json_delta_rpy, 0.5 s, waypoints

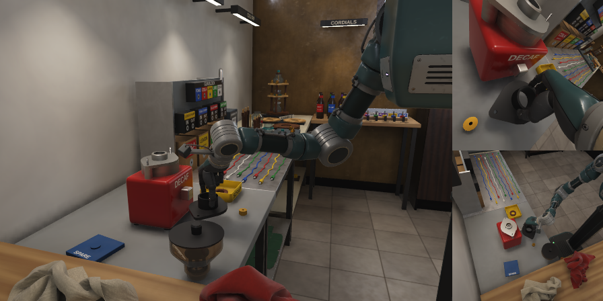R 519 -124 807, 1 1 -100, 65 -76 0, 34, tips 15 13 124, 15 78 125, 6 45 63, -10 41 57, -22 40 52. Base. Camera 183 675 1167, 32 -92 -25, -94 -33 -1

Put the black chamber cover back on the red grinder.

{"arm": {"position": {"x": 0.0, "y": 0.0, "z": 120.0}, "rotation": {"roll": 0.0, "pitch": -0.2, "yaw": -0.2}, "grip": 0.20, "thumb": {"thumb_x": 0.8, "thumb_y": 14.9, "thumb_z": -1.1}, "index": {"index_x": 2.1, "index_y": -15.2, "index_z": -2.1}, "middle": {"middle_x": 0.0, "middle_y": 0.2, "middle_z": -0.1}, "ring": {"ring_x": -1.0, "ring_y": 2.0, "ring_z": -1.0}, "little": {"little_x": 0.3, "little_y": 0.2, "little_z": -0.1}}, "base": {"forward": 0.1, "left": 0.1, "turn_left": 0.0}}
